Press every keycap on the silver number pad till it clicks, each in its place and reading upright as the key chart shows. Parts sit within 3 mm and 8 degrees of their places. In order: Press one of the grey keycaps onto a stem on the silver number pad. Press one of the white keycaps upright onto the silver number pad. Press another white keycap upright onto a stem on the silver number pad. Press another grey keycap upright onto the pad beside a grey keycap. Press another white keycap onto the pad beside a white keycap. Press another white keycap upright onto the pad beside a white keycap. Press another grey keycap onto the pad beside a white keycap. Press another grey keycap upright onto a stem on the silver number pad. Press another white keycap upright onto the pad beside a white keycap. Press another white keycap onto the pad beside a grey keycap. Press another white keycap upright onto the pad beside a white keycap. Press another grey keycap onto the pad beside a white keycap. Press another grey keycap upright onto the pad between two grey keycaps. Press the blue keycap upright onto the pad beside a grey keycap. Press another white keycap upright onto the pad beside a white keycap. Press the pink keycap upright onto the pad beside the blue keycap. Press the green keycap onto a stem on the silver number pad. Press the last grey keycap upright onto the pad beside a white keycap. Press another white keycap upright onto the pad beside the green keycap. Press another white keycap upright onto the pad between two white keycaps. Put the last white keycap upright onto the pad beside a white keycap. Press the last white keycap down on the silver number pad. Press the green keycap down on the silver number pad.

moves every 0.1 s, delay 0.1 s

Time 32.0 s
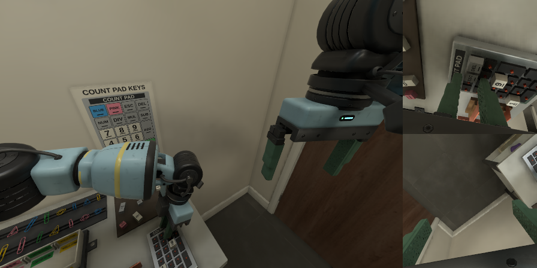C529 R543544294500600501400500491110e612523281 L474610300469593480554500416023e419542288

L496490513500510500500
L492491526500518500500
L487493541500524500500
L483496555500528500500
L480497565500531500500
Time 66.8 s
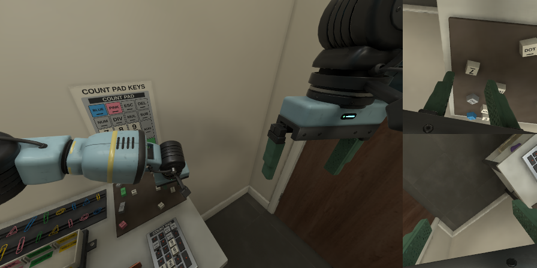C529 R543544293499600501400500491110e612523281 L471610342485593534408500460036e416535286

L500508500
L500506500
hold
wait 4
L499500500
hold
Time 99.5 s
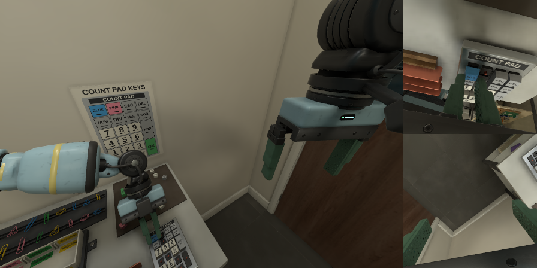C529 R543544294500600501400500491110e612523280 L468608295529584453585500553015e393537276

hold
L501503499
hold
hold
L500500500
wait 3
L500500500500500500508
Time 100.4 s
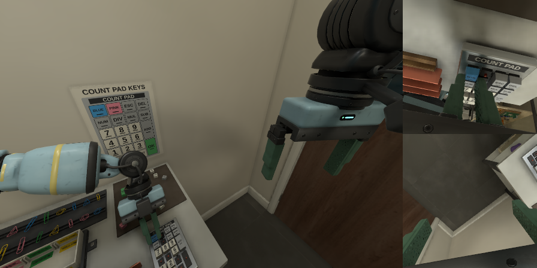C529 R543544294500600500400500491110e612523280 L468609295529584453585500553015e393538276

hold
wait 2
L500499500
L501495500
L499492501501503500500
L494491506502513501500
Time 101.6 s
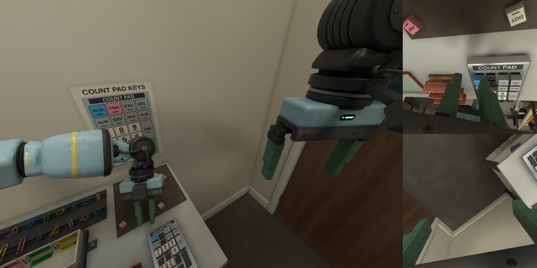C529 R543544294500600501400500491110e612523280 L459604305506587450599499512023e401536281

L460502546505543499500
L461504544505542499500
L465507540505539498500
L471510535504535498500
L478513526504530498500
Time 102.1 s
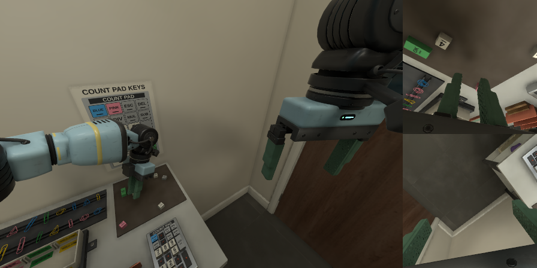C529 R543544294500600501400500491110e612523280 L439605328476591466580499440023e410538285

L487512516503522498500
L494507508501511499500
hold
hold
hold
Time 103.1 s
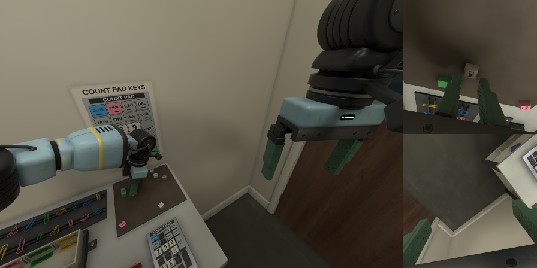C529 R543544294500600501400500491110e612523280 L433613337469593479556500417023e410541285

hold
hold
L500500500500500500489
hold
hold
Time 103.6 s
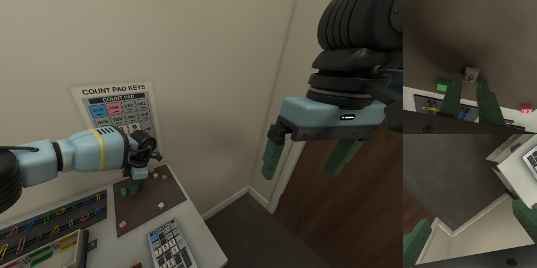C529 R543544294500600501400500491110e612523280 L433614337469593479556500417015e410542285

hold
L500498500
L500493500500501501500
L503487496501506501500
L509484489500515500500
L516484480500524500500
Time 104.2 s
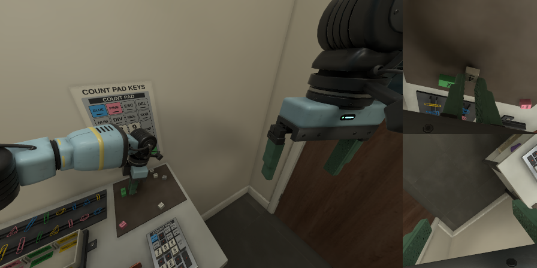C529 R543544293500600500400500491110e612523280 L433611336468593481553501415015e409540284

L525487469500531500500e488478491
L533489459499536500500e490478491
L539491452499539500500e496482494
L543494448499540500500e502485497
L545496445499542500500e511488501
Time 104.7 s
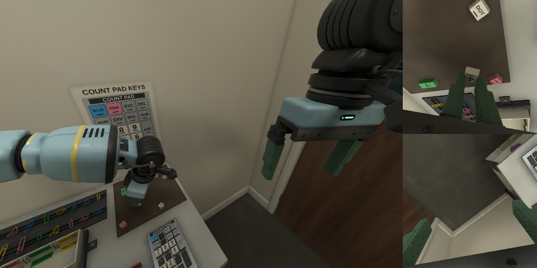C529 R543544294499600500400500491110e612523280 L448604318462592503496501400015e404529280

L545498447499542500500e516491504
L542502451499540500500e521492506
L535505459499536500500
L526507471499530500500
L516508482499522500500
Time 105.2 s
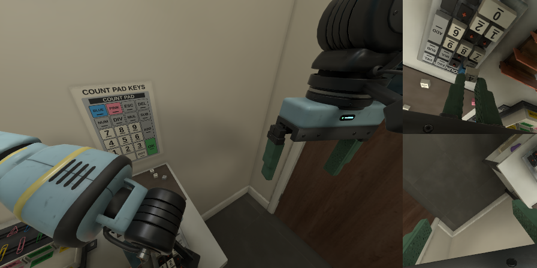C529 R543544294500600500400500491110e612523280 L469604291473592528428500430015e413524282

L507505492500511500500
hold
hold
hold
hold
L500504500499498499500
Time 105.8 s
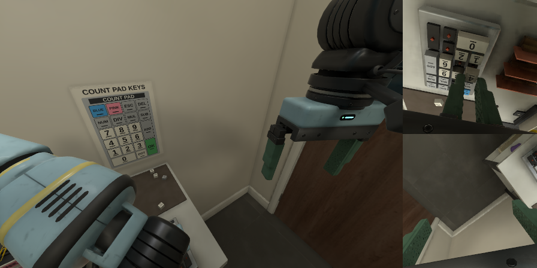C529 R543544294500600501400500491110e612523280 L474606286479592532416500446015e415525284

L499508499499496499500
L499508499500496500500
L500506499
L500505500500500500500
L500505500
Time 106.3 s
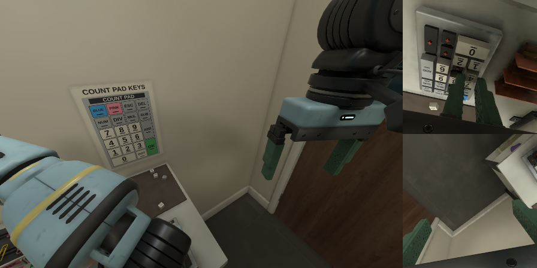C529 R543544294500600501400500491110e612523280 L474609285478593531418500442015e416527284

hold
hold
hold
L500500500
hold
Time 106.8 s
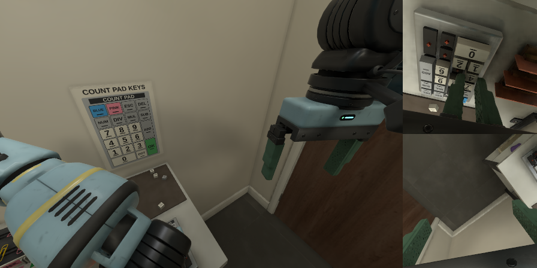C529 R543544294500600501400500491110e612523280 L474610285479593531418500442015e416528285

hold
hold
L500500500500500500514
L500500500500500500508
hold
hold
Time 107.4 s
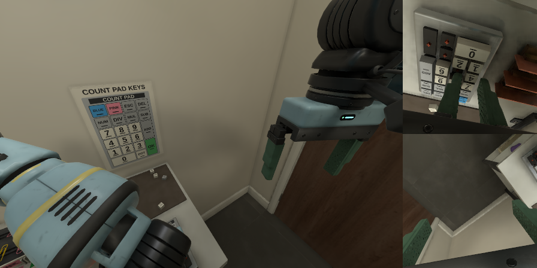C529 R543544294500600501400500491110e612523280 L474610285479593531418500442023e416528284

L500499500
L500495500
L496491503500505500500
L486489510500517500500
L476490517500527500500e455486478
L467493522500531500500e445488469
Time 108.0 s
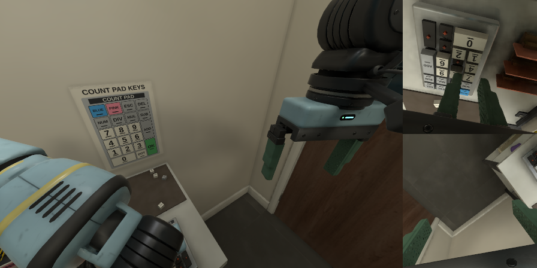C529 R543544294499600501400499491110e611523280 L471606287482593533412500452023e410525282

L463496526500533500500e439496462
L463499526500532500500
L465502523500530501500
L467503522500529501500
L468506521500529500500
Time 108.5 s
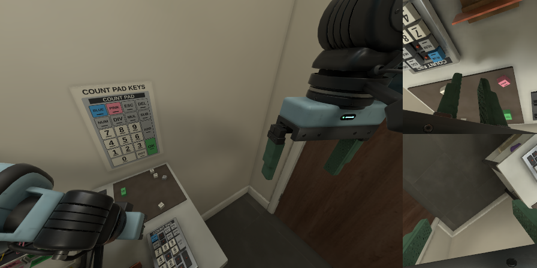C529 R543544293499600501400500491110e612523280 L452605300504593537400500509023e381525263

L471512519500530500500
L477514514500527501500
L488509508501516501500
L497503502
hold
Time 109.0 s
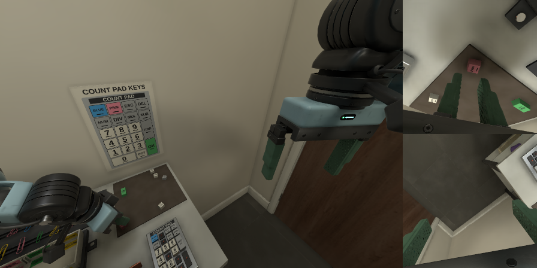C529 R543544293500600501400500491110e612523280 L440609309520593532415500552023e369531250

hold
L499505500
L499509500499499500500e499510502
L499510500e499511502
L499508500e499510501
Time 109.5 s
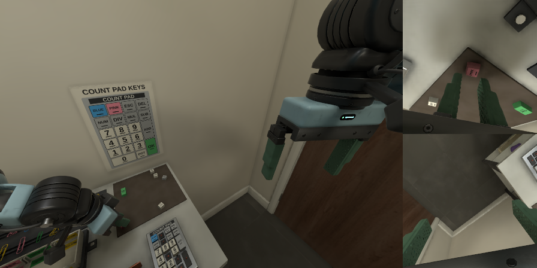C529 R543544294500600501400500491110e612523280 L439612309520593532415500552023e369533251

L500504500
L500501500
hold
hold
L500500500500500500489
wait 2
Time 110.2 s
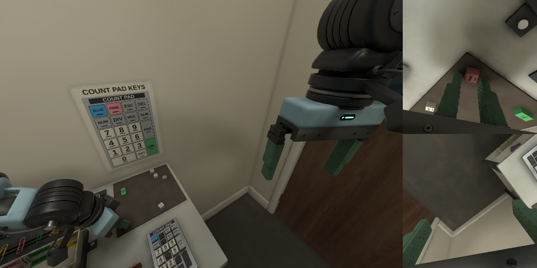C529 R543544294500600501400500491110e612523280 L439614309520593532415500552023e368536251

hold
L500497500
L500492500
L501489500501495500500
L502488500501485500500
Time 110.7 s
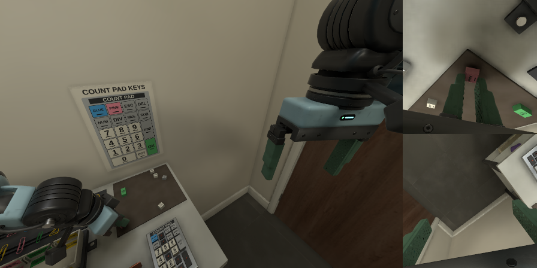C529 R543544294500600501400500491110e612523280 L439611309519593532414500551015e368535250

L505489500500476500500
L509490499500469500500
L512491497500463500500
L515492495500459500500e525499531
L518493494500456500500e533499536
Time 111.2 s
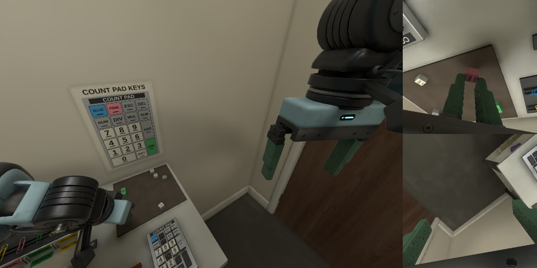C529 R543544294500600501400500491110e612523280 L443606308500593538400500499015e374532257

L520494493500453500500e542494538
L521495493500451500500
L522496492500450500500e546494531
L522497491500450500500e546494526
L522498491501451500500e539497520
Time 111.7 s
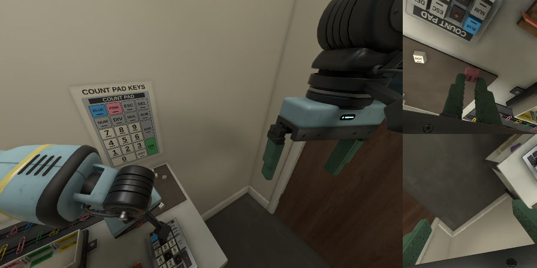C529 R543544293500600500400500491110e612522280 L454603304470593523439499421015e395530276

L522500490501452500500e533503516
L521502490500455499500e526507512
L520502492500458499500e521507509
L517504493500461500500e516508507
L513505495501466500500e509506504
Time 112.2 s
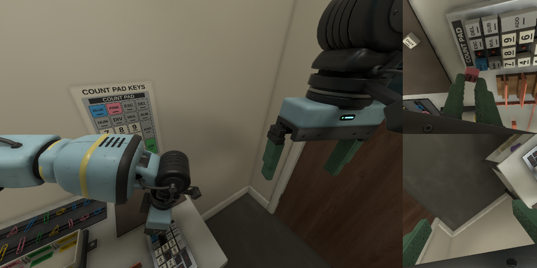C529 R543544294500600500400500491110e612523280 L466603299463593492519499402015e413532284

L509506496501472500500
L505505497500480500500
L502502499
hold
L500500500500500500500
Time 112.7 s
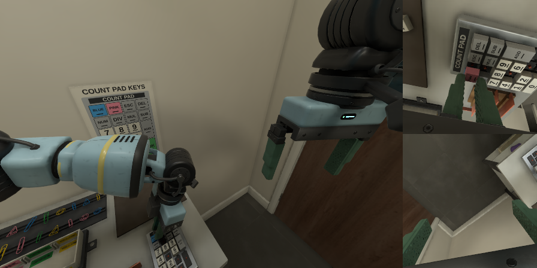C529 R543544293499600501400500491110e612522280 L469605297468593480553500415015e416534286

hold
L500502501
L501506501501500500500
L501508501
L500507501
L500506500
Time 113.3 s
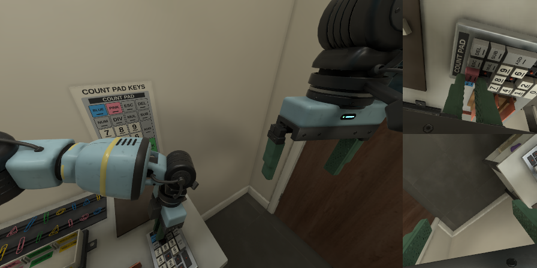C529 R543544293500600501400500491110e612522280 L470608298468593480554501416015e416535286

L500505500
L500504500
L500502500500499500500
hold
hold
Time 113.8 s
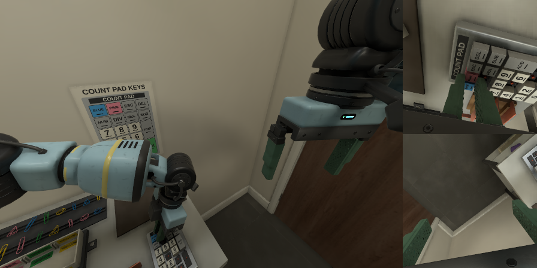C529 R543544293500600501400500491110e612522280 L470609298468593480554501416015e416537286

L500501500500500500514
L500501500500500500508
hold
hold
L500498500
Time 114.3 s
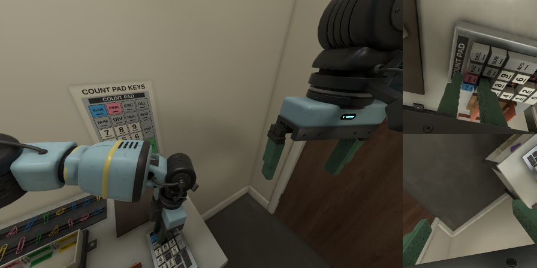C529 R543544293500600500400500491110e612522280 L470610298468593480554501416023e416537286

L500493500
L496489504500506500500
L489490509500515500500
L478492518500525500500
L467493528500532500500
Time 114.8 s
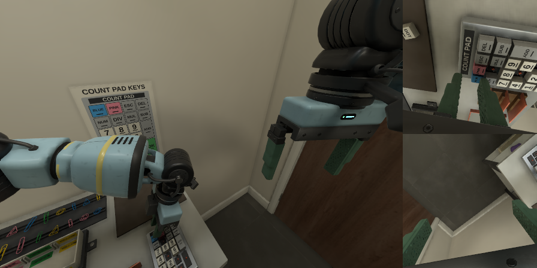C529 R543544293499600501400500491110e612522280 L466606300466593485541501409023e415535286

L457495536499537500500
L450497541499541500500e466492484
L447499545500543500500
L447501546501544500500
L451505543500542501500
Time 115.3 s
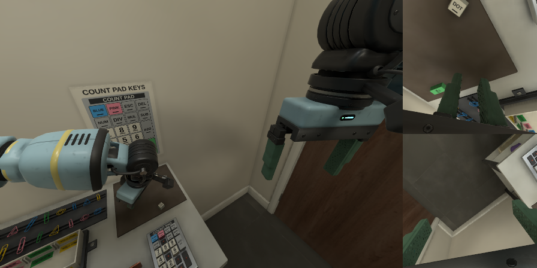C529 R543544294499600501400500491110e612523280 L442604322465593512469500405023e399532279

L456506538500540501500
L465509531500535500500
L476512522500529500500
L487511512501520500500
L495505505501509500500
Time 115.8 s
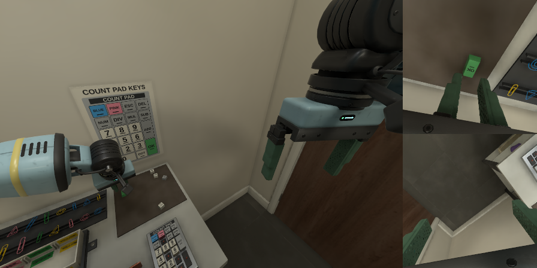C529 R543544294499600501400500491110e612523280 L423609339479593531418500443023e383536269

hold
L501500500500500500500
hold
L500503500
L501508501e504499503
L502511501e503500503
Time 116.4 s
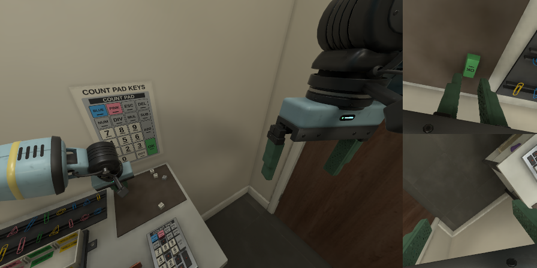C529 R543544294500600501400500491110e612523280 L422610339480593532415500447023e382537268

L502509501e502503503
L501506500e500503501
hold
hold
hold
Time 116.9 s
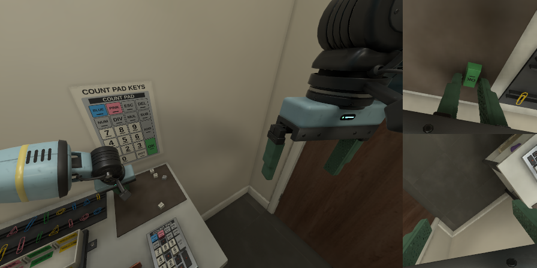C529 R543544293500600500400500491110e612523280 L423614340480593532415500447023e383538269

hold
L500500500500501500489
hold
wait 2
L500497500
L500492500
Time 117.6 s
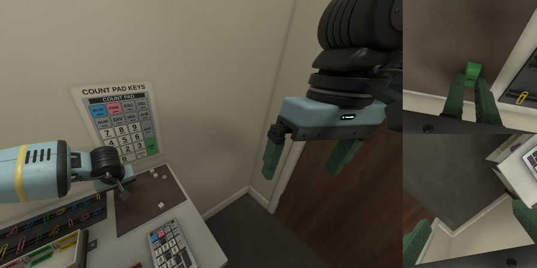C529 R543544293500600501400500491110e612522280 L423614340480593532415500448015e383538268

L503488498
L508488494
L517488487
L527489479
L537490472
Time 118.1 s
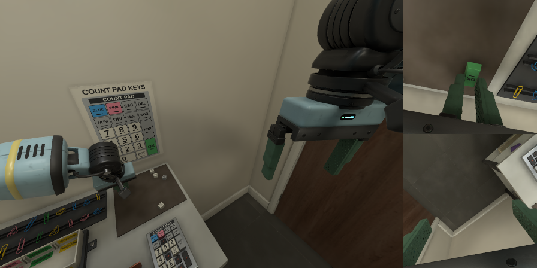C529 R543544293500600500400500491110e612522280 L427608337481593532415500448016e383535268

L545491467499499500500
L551493462e520490514
L554495458e529489518
L556496457e533491520
L557497457e541494522
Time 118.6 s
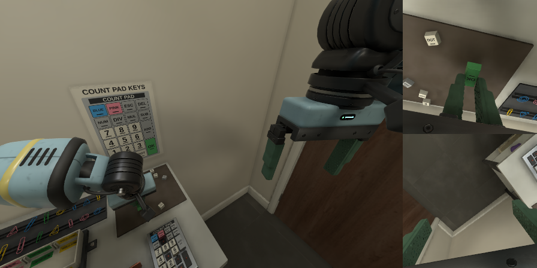C529 R543544294500600500400500491110e612523280 L451604318480593532415500447015e392530274

L555498458e545494521
L553500460
L547501464
L540504468
L531505476500500499500
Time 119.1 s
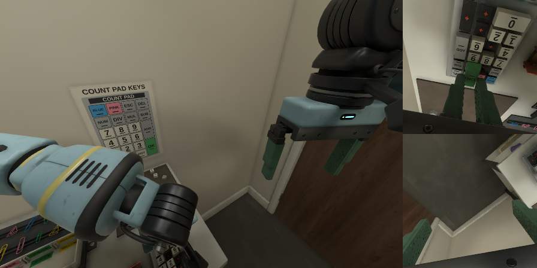C529 R543544293500600500400500491110e612522280 L479603295479593531415499447015e417528285

L521507484
L512506492
L505503497
hold
hold
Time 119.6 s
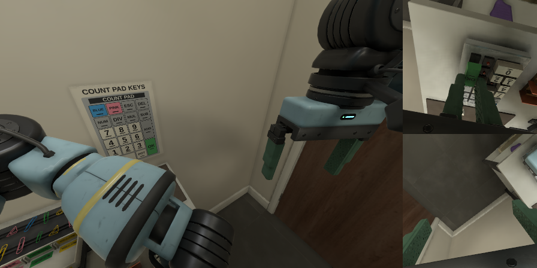C529 R543544293500600501400500491110e612522280 L490605287480593532415500447015e429530288

L499504499
L499508499
L499509499
L500507500
L500505500
